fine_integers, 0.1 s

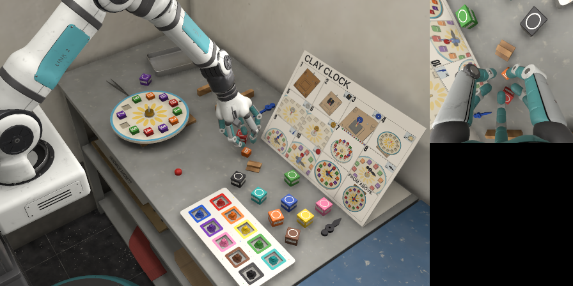R 653 -30 851, 21 -27 -94, -13 94 -30, 40, tips 0 -28 147, 27 -9 146, 16 22 146, -17 23 147, -27 -9 146. Base. Camera -1 -877 1838, 39 61 -69, 82 -57 -3
65285,-3030,85097,-2362,29112,-4329,3994,0,-2807,14673,2673,-890,14643,1649,2249,14637,-1653,2255,14650,-2696,-861,14641,0,0,0

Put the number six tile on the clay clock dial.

65002,-2954,84855,-3021,30046,-3478,3988,0,-2816,14673,2680,-902,14639,1620,2185,14625,-1619,2194,14637,-2710,-856,14637,-8,-19,0
